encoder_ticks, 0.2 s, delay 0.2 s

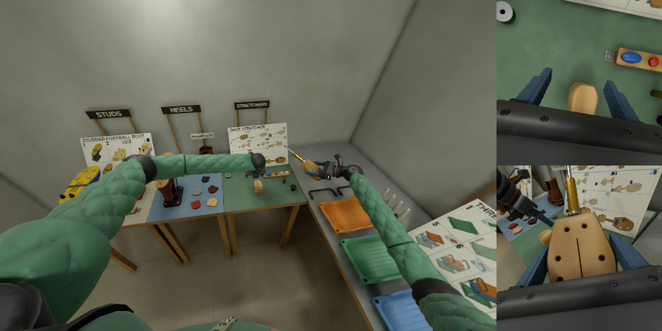R joints 27 33 -22 83 -76 56 -69, 888 -242 185, 39 88 -27, 91 -40 0, 88. L joints 67 29 -91 90 -138 73 84, 869 76 97, 42 10 -90, 24 -97 0, 80. Torso joints 818. Base. Camera 150 10 824, 74 11 -67, 14 -99 0
2352,2423,1796,2991,1182,2688,1258,88,2806,2379,1011,3070,483,2878,3002,80,818,0,0,2048

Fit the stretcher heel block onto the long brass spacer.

2351,2422,1797,2991,1183,2688,1256,78,2789,2366,1008,3097,463,2903,3038,80,818,0,0,2048
